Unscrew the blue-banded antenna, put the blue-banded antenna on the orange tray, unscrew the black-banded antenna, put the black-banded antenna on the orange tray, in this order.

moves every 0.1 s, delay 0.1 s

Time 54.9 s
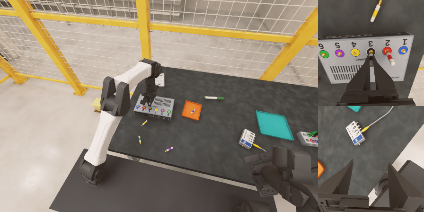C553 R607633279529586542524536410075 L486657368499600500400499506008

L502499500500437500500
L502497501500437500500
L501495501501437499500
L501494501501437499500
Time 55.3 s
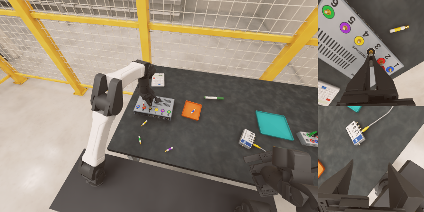C553 R607633279529586542524536410075 L487657369499600500438499421008

L501492501501440499500
L501490501501448499500
L498490501501467499500
L498490501501486499500
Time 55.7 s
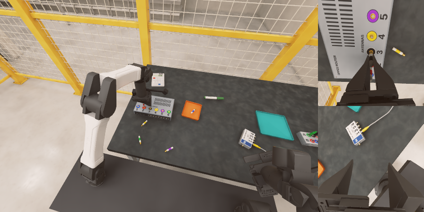C553 R607633279529586542524536410075 L487657369499600499502499400008

L499490500501496499500
L499490500
hold
L499490500501499499519
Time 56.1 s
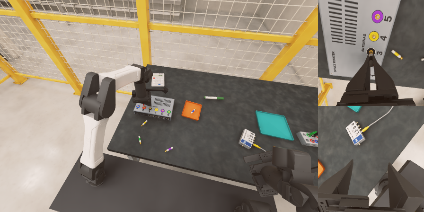C553 R607633279529586542524536410075 L487657369499600499504499400008

hold
L499490500
hold
L500491500501504499500
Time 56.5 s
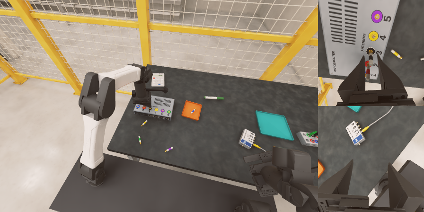C553 R607633279529586542524536410075 L487656369498600498504498400027

L501491501501523499500
L501492501501545499500
L500496501500558499500
L498502498499562500500
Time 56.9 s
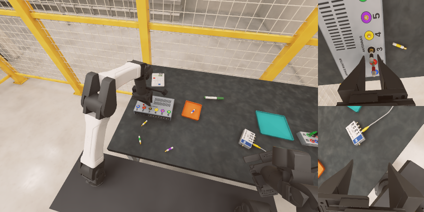C553 R607633279529586542524536410075 L487653369500600501455501411027

L498504498499563501500
L496504499499562501500
L498502500499562500500
L499502500499563500500
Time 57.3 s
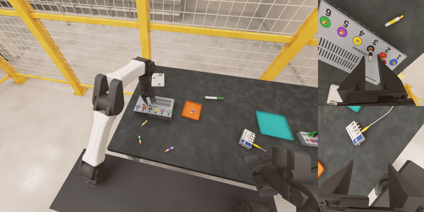C553 R607633279529586542524536410075 L486654368499600500403499476027

L500502500500563500500
L500503500500562500500
L499503500499563500500
L499503501499563500500
